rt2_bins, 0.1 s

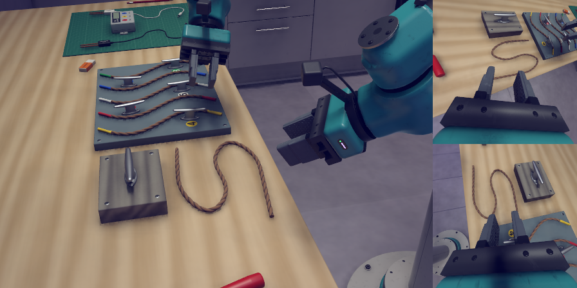R 700 -148 977, 42 69 -59, 91 -37 20, 27. L 689 155 992, 55 -62 -56, -67 -73 14, 39. Camera 1045 661 1383, -35 -77 -54, -90 43 -3

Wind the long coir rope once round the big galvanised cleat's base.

0 139 134 123 129 134 124 182 129 124 121 130 126 116 150
